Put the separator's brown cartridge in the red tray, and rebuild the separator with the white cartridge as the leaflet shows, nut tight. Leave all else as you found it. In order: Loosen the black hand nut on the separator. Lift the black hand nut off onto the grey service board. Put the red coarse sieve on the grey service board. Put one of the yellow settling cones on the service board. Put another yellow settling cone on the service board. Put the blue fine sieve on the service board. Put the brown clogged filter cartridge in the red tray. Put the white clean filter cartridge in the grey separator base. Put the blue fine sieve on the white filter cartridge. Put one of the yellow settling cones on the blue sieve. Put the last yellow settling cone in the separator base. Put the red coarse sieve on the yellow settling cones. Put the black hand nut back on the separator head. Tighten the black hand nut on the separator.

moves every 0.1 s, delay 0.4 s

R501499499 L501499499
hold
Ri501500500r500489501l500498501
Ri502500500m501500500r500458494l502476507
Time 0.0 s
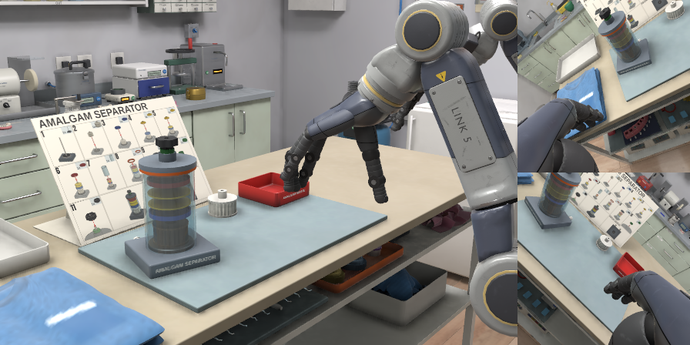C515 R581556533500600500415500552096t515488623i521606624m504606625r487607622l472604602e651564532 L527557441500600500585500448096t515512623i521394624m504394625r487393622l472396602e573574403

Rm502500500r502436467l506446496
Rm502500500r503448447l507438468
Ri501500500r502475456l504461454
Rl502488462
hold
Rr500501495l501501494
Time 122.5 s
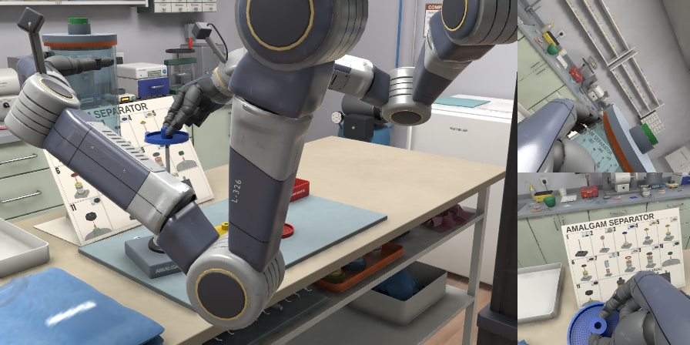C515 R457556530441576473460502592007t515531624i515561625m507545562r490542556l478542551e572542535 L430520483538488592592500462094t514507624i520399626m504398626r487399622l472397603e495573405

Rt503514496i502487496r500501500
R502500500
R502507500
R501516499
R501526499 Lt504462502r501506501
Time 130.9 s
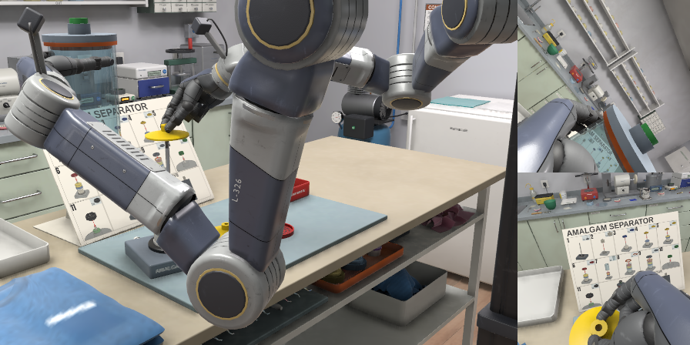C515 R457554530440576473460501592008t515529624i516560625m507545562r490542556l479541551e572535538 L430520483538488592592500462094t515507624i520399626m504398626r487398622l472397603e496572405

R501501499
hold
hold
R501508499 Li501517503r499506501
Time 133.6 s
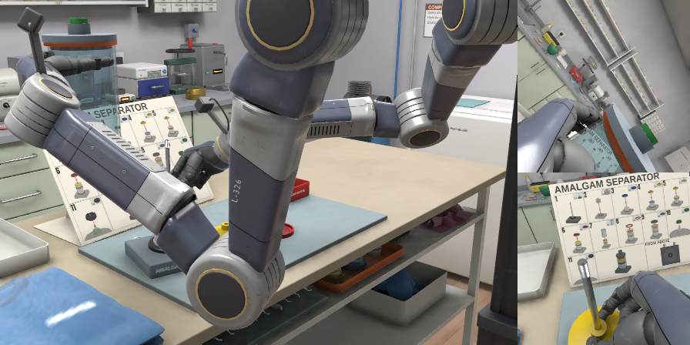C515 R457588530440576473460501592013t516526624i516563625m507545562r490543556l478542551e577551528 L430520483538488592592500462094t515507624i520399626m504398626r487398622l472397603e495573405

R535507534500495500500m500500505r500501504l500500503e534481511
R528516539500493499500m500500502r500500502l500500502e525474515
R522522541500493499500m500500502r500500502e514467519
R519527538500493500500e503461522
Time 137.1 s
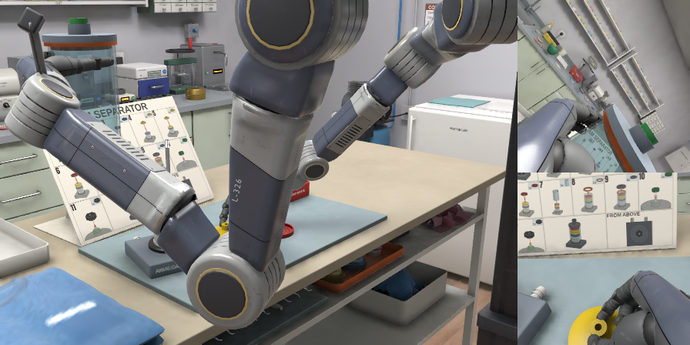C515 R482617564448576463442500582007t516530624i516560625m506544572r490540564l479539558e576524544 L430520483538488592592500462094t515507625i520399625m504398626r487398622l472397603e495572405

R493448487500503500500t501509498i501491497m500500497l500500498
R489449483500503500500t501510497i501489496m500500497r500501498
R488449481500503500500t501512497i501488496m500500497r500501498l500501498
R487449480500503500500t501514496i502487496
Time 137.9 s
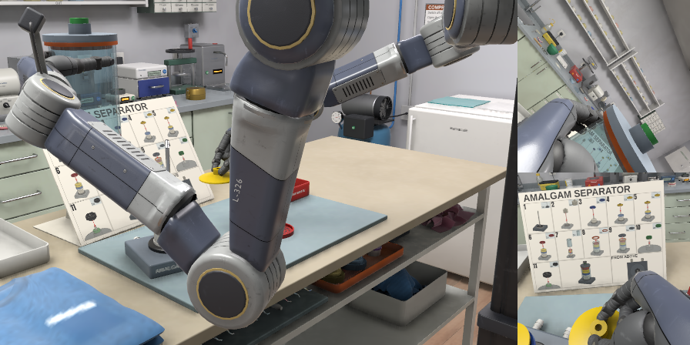C515 R478581558445577467449500586008t515529624i516560625m506544565r491540558l479540553e593515546 L430520483538488592592500462094t515507625i520399625m504398626r487398622l472397603e495572405

R477470466500504500500e468494502
R473485462500503500500t502512496i502488496r500502499e462503500
R474498462500503500500t501508498i501493498e462509498
R480502470t501507498i501494498r500501500l500500501e468510496
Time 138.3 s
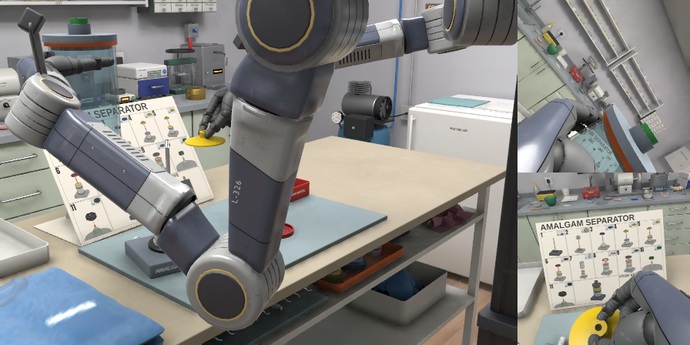C515 R473562551443577470453500588008t515530624i516560625m506545563r490541557l478541551e592509547 L430520483538488592592500462094t515507625i520399625m504398626r487398622l472397603e495573405

R487501480500502501500m500499501r500500501e479505497
R495500490m500499502r500499502e488502498
R500500496500500500500
hold
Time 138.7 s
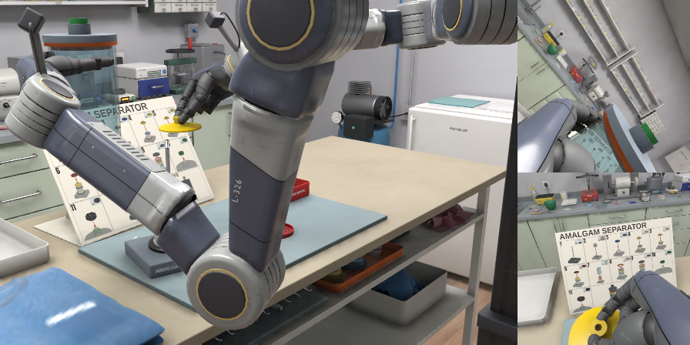C515 R461552535442577474459500591008t515529624i516560625m506545563r490543556l478542551e577509547 L430520483538488592592500462094t515507625i520399625m504398626r487398622l472397603e495573405

hold
hold
hold
R501499500
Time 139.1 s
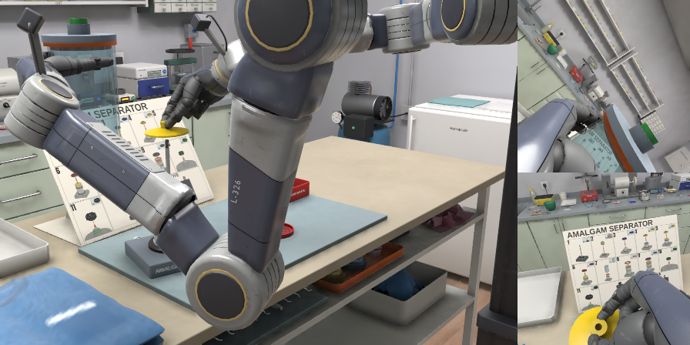C515 R457552529441577474460500592008t515530624i516561625m507544565r490542557l478542552e571511547 L430520483538488592592500462094t515507625i520399625m504398626r487398622l472397603e495573405

hold
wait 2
R501503499500500501500
R501507499501500502500
R502509499
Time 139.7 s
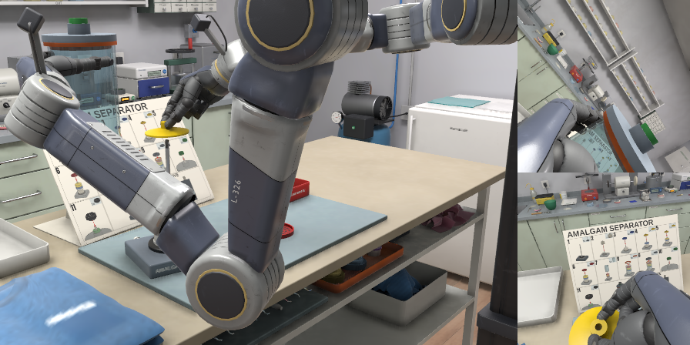C515 R457552530441577474460500592008t515530624i516561625m507544565r490542558l478541552e571510547 L430520483538488592592500462094t515507625i520399625m504398626r487398622l472397603e495573405

R502507499
R501506499
R501506499
hold
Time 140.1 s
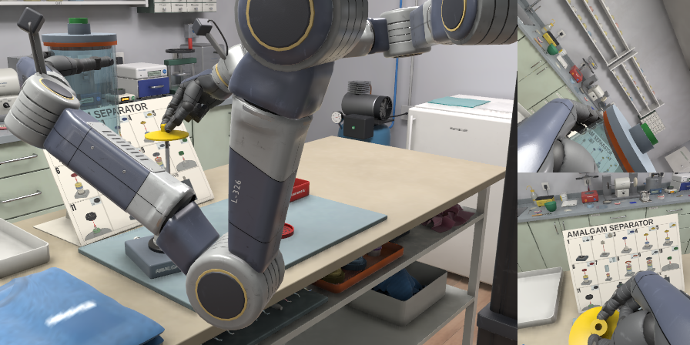C515 R457555530440576475460499592008t515530624i516561625m507544565r490542558l478541552e572512546 L430520483538488592592500462094t515507625i520399625m504398626r487398622l472397603e495573405

hold
hold
R501507500
R501516499e499509498
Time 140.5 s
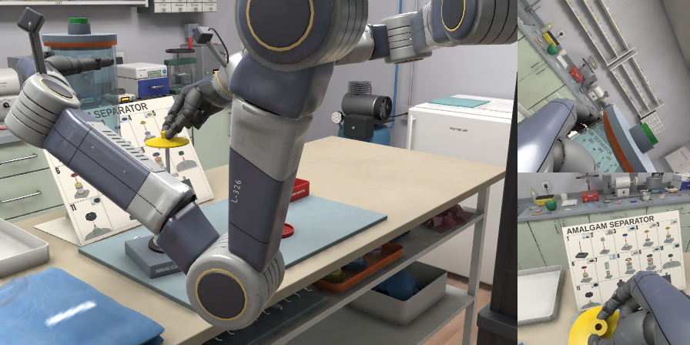C515 R457558530440576475460499592008t515530624i516561625m507544565r490542558l478541552e572515546 L430520483538488592592500462094t515507625i520399625m504398626r487398622l472397603e495573405

R501526499e500515496
R501533499e500521494
R502535499e500523493
R502533499e500521493
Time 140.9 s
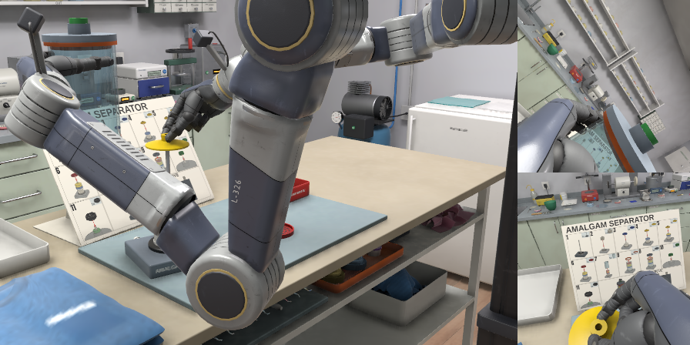C515 R457560530440576475460499592008t515530624i516561625m507544565r490542558l478541552e572516546 L430520483538488592592500462094t515507625i520399625m504398626r487398622l472397603e495573405

R501524499e499516494
R501517499e499511495
R501512499t501506499l501500501e499507497
R502509499
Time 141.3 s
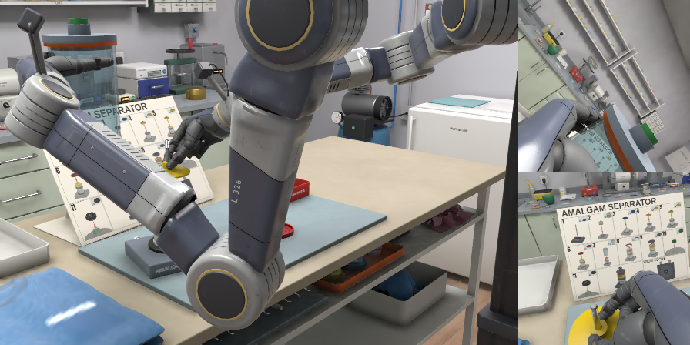C515 R457574530440576475460499592008t516530624i516561625m507544565r490542558l478541552e572524543 L430520483538488592592500462094t515507625i520399625m504398626r487398622l472397603e495573405

R502505499
hold
hold
hold
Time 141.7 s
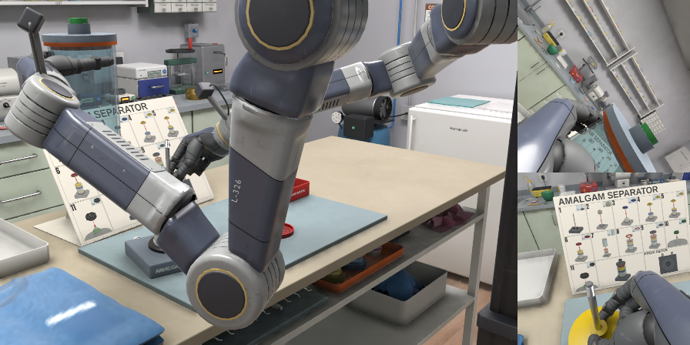C515 R457582530440576475460499592008t516529624i516561625m507544565r490542558l478541552e572530541 L430520483538488592592500462094t515507625i520399625m504398626r487398622l472397603e495573405

Rt500503499i500497499
Rt499500500i499500500
Rt500498500i500502500
R501498500t500497500i500503500
R504492501t500496500i500504500
R510485503t500493500i500509500m500500502r500500502l500499501
R524484509t500493500i500510500l500500503e523488507
R536487515t499495500m500497505r500497504l500498505e536487507
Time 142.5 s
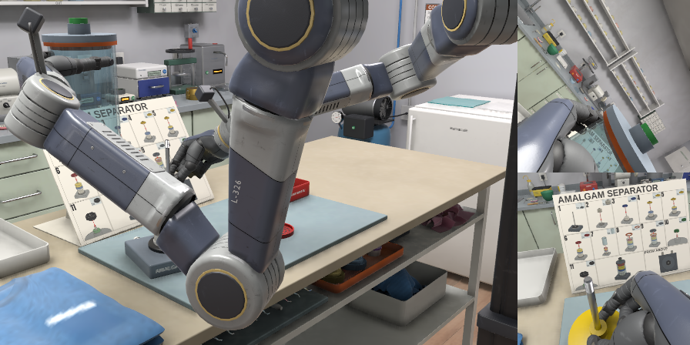C515 R457583530440576475460499592010t516528624i515562626m507544565r490542558l479541553e572531541 L430520483538488592592500462094t515507625i520399625m504398626r487398622l472397603e495573405

R543495520m500500506r500498504e543488504
R544503524m500500506r500498504l500500502e545489501
R542509526m500501504l500500502e542490498
R540514527r500500502
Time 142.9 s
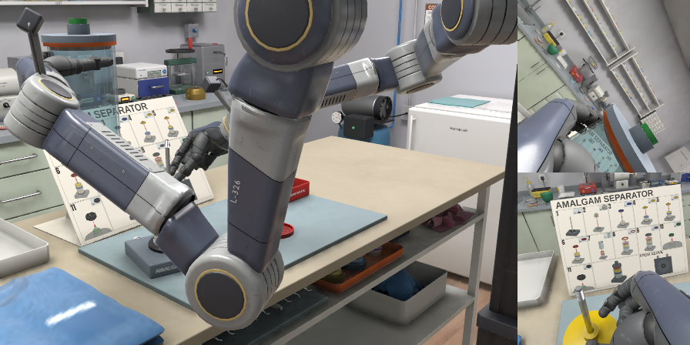C515 R462578532440576475460499592020t516522624i516570625m507544566r490542559l478541554e578528543 L430520483538488592592500462094t515507625i520399625m504398626r487398622l472397603e495573405

R540516527r500500502
R540517527499500499500
R538519526r500501501
R537523525
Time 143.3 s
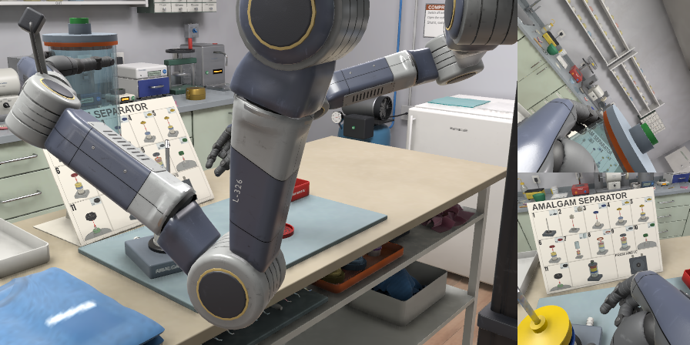C515 R478578541440576475460499592024t515519624i515574625m507543572r490540564l478540558e597523543 L430520483538488592592500462094t515507625i520399625m504398626r487398622l472397603e495573405

R534529523
R530533521m500500501
R525535517500500499500
R521534513
